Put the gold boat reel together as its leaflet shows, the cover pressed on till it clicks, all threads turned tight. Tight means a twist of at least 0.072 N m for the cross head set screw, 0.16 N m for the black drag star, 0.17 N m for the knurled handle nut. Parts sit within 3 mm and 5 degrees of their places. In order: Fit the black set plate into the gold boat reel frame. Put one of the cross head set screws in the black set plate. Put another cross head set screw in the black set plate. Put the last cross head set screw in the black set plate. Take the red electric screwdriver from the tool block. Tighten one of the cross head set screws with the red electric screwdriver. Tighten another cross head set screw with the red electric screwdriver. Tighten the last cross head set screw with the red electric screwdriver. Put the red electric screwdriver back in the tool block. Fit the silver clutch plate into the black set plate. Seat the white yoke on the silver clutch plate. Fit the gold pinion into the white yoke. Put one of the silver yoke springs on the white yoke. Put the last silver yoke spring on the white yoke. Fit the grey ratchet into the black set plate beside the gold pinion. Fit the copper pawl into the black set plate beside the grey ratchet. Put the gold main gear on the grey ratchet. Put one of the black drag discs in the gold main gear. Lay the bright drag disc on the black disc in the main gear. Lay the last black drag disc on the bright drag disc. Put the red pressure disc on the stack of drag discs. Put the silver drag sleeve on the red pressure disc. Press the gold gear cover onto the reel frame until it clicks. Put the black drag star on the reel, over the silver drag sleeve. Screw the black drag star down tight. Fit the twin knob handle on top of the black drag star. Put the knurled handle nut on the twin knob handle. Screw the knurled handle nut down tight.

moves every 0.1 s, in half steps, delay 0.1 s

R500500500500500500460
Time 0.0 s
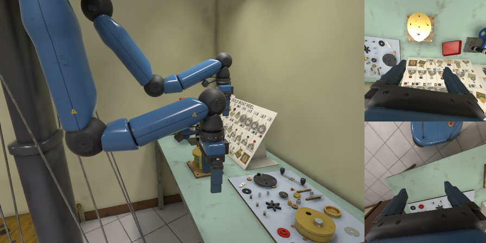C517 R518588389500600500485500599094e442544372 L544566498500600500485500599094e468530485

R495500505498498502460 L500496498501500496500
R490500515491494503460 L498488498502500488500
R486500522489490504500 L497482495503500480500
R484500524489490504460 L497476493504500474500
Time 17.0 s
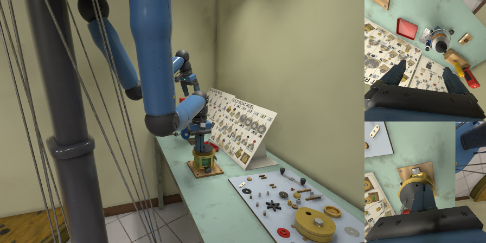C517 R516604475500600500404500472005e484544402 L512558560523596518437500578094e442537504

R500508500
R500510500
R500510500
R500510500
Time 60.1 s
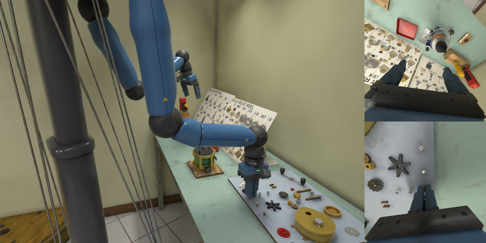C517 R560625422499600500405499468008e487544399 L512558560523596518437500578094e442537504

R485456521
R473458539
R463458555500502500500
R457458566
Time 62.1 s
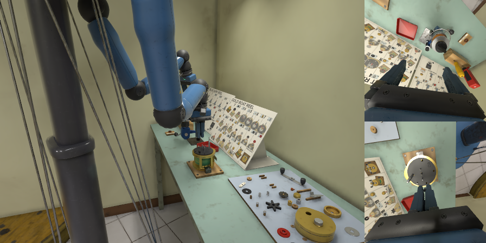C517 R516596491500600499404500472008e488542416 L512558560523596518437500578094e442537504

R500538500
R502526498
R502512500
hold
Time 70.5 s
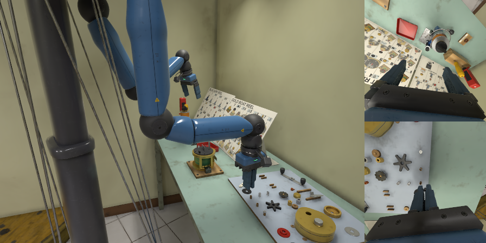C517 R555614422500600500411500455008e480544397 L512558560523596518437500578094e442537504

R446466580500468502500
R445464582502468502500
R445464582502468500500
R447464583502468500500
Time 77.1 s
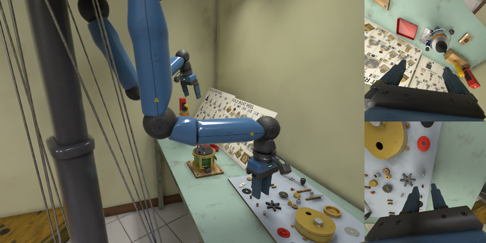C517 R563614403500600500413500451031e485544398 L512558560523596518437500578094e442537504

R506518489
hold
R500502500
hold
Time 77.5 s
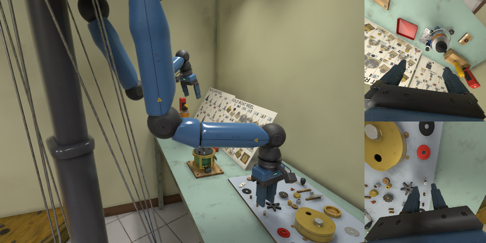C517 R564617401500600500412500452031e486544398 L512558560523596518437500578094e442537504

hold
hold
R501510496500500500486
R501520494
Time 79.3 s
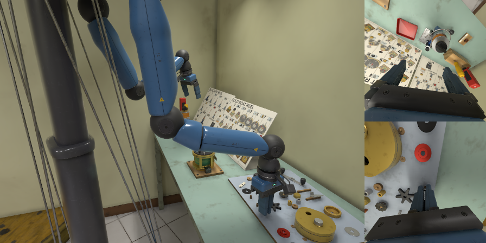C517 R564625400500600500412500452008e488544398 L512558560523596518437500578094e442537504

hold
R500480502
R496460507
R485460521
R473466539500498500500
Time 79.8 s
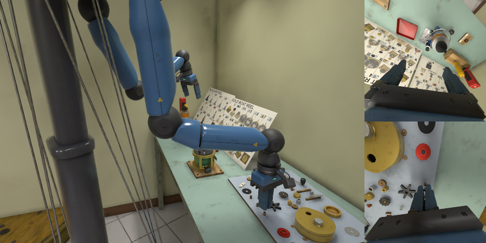C517 R563619402500600500412500452008e485544398 L512558560523596518437500578094e442537504

R461470557
R454472570502496500500
R448472577
R446472580500496500500
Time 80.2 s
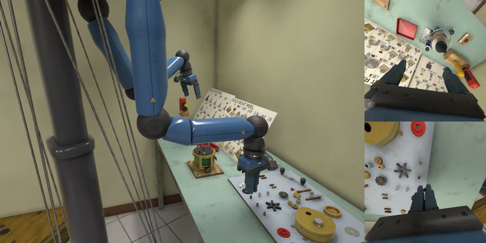C517 R555613415500600500413500450008e478544397 L512558560523596518437500578094e442537504

R444470580500496500500
R446470580502496500500
R445470582502496502500
R445470582502496502500
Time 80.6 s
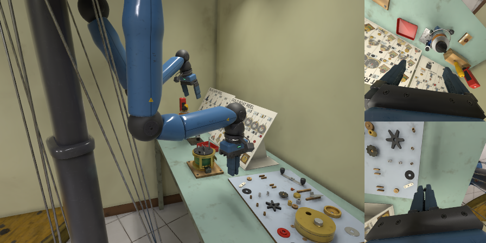C517 R543606433501600499415500448008e473544393 L512558560523596518437500578094e442537504

R447470583502496500500
R447470583502496500500
R445470584502496502500
R445472584502496502500
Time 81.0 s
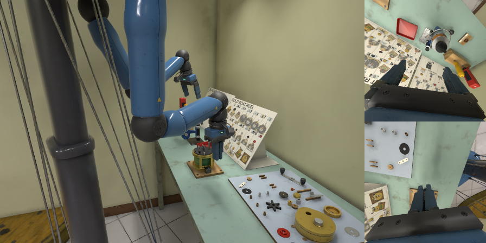C517 R530600451501600499417500445008e476544392 L512558560523596518437500578094e442537504

R447476583502496500500
R448480581502496500500
R451486573502496502500
R457492564
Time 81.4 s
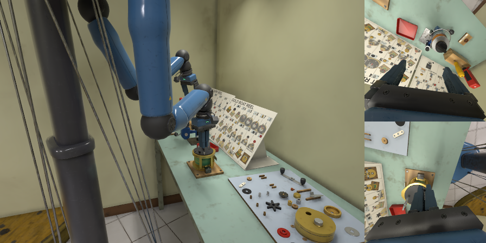C517 R517594471501600500419500442008e482545399 L512558560523596518437500578094e442537504

R466500552500498502500
R475510542
R484526525502498500500
R494538509
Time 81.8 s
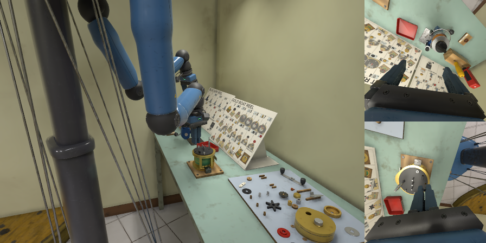C517 R512596480500600499419500441008e484544405 L512558560523596518437500578094e442537504

R500536502
R500526500
R500512500
hold
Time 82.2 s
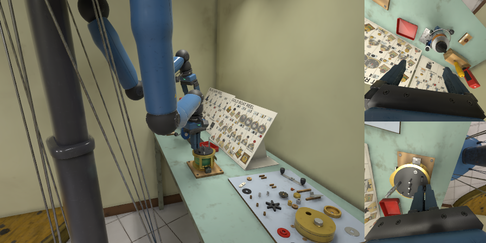C517 R511603480500600500420500441008e484544405 L512558560523596518437500578094e442537504

R500500500
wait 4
R498502498
R498506498
R500508500
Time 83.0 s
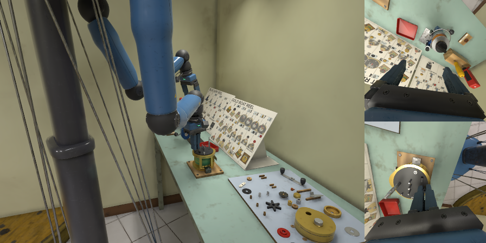C517 R511604480500600500420500441008e484544404 L512558560523596518437500578094e442537504

R500510500
R500510500
R500506500
R500502500
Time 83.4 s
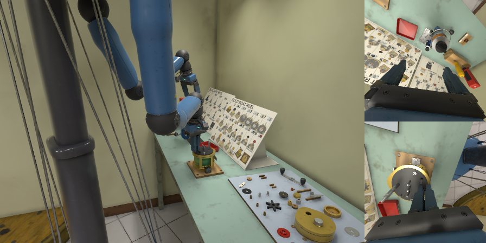C517 R511606480500600500420500441008e484544404 L512558560523596518437500578094e442537504

hold
hold
R500500500500500500506
hold
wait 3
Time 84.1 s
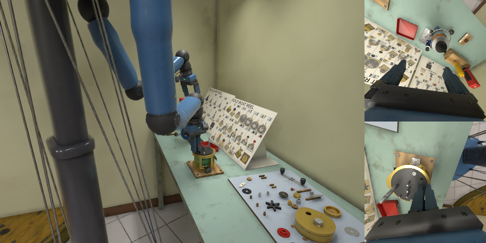C517 R511606480500600500420500441008e484544405 L512558560523596518437500578094e442537504

hold
R500490500
R500472500
R498462498
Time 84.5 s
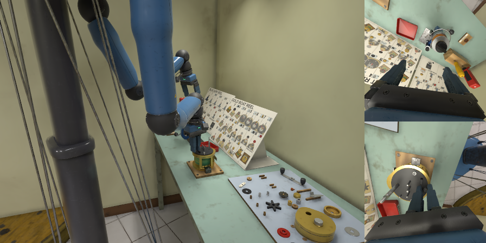C517 R511605480500600500420500441014e484544404 L512558560523596518437500578094e442537504

R499464496
R497474487
R493486474
R491498457
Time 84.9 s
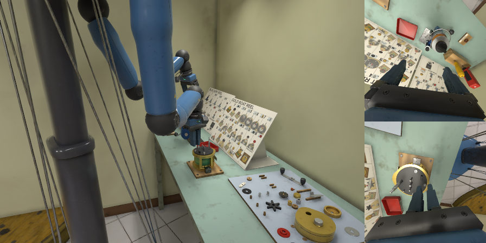C517 R511598479500600500420500441014e484544403 L512558560523596518437500578094e442537504

R490502445
R486504432
R483506419
R481506410
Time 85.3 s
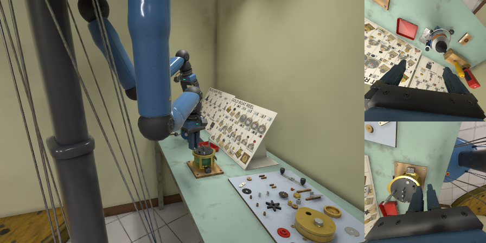C517 R508598464500600500420500441014e478544387 L512558560523596518437500578094e442537505

R481506408
R479506407
R479506407
R480506412
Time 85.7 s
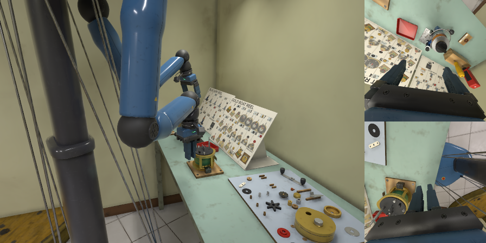C517 R504599446500600501419500441014e470540373 L512558560523596518437500578094e442537505

R483506419
R487504430
R488504442
R489504455
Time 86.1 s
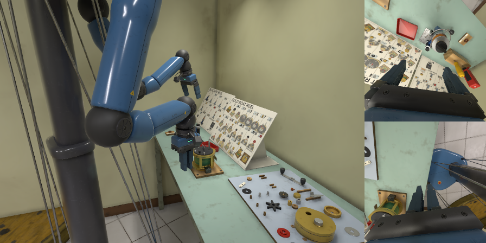C517 R500600428500600501420500441014e458533360 L512558560523596518437500578094e442537505

R493502466
R496500479
hold
R500500498
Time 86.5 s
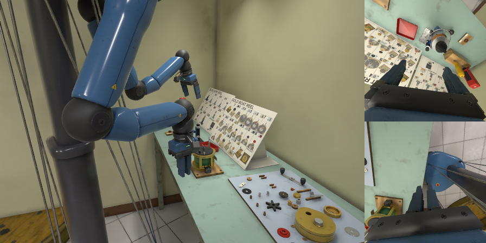C517 R498601420500600500419500441014e451529357 L512558560523596518437500578094e442537504

hold
hold
B500502499
B499507495
B498514489
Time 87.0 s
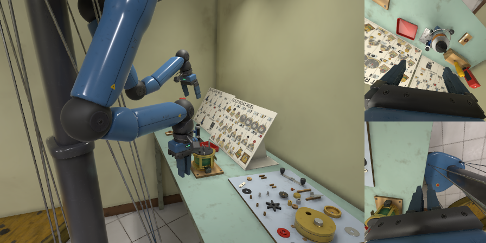C517 R498601420500600500419500441014e450529357 L512558560523596518438500578094e442537505

B497522483
B496529478
B496536473
B496541469
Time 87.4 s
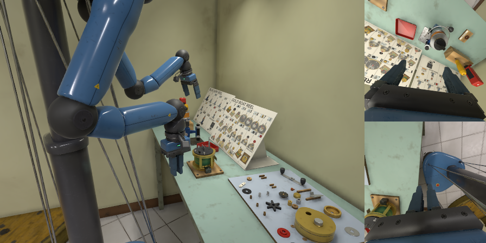C517 R490601424500600500416500446014e440529363 L512558563524596517442500582094e439537510

B495545466
B495547464
B495549462
R500500500 B495550461
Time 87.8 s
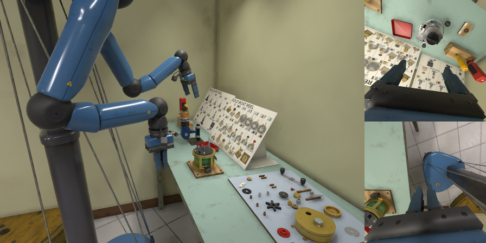C517 R475601433500600500411500455014e420529377 L511558569526596514452500587094e434537524

B495551462
B495549463
B495546465
B495542467
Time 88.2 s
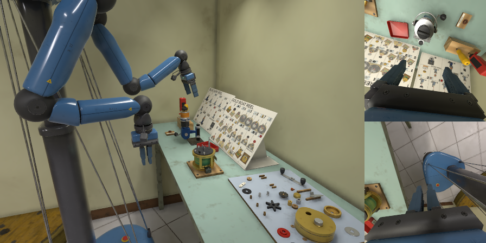C517 R460601444500600500406500466014e398529395 L512558575527596511462500593094e430537539

B496538471
B497532476
B497525481
B497517486
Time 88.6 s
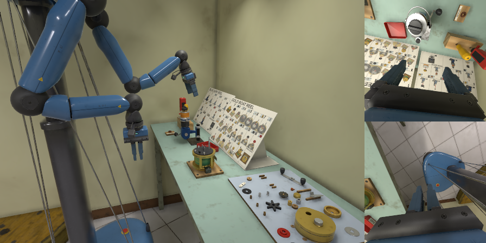C517 R450601454500600500403500474014e384529411 L513558579528596509470500595094e429537552

B498510492
hold
hold
hold
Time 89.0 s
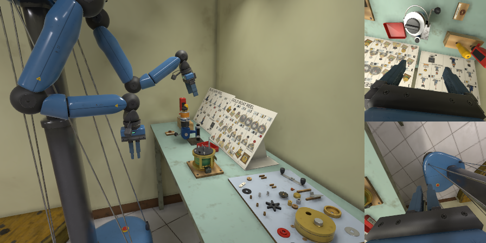C517 R448601456500600500403500476014e379529416 L513558580528596508472500596094e428537555

hold
hold
hold
hold
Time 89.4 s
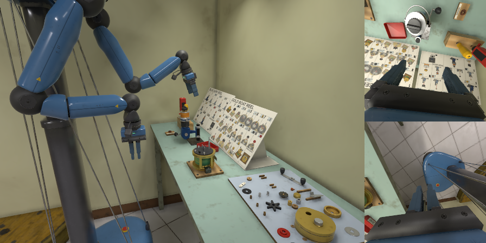C517 R448601455500600500403500476014e380529416 L514558580528596508472500596094e428537555

hold
hold
hold
E512499
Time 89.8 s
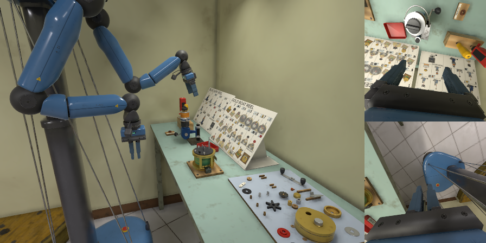C517 R448601455500600500403500476014e380529416 L514558580528596508472500596094e428537555

E539498
E572495
E598493
E607493
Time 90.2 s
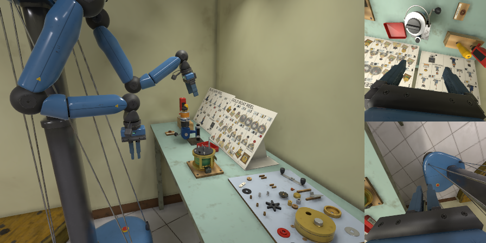C517 R448601455500600500403500476014e380529416 L514558580528596508472500596094e428537555

E597494
E568496
hold
hold
